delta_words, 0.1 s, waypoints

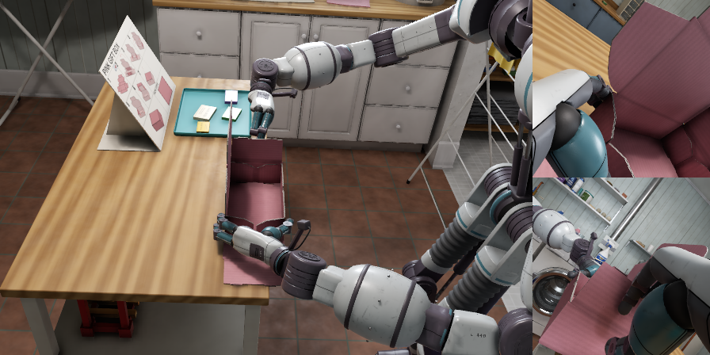R 26 827 1224, -12 77 -62, -4 -63 -77, 20, tips 21 30 153, 23 86 155, 9 54 92. L 23 882 970, 5 31 95, 100 -6 -4, 119, tips 20 27 143, 31 -141 144, 7 -143 147. Base. Camera 1772, 4 61 79, 100 -6 0

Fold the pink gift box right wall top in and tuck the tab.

R down 2 near 10 tipnear 1 open 1t500500499i499501500m500500500 L right 0 tipleft 1t500500500i499501501m500501501 B500500500
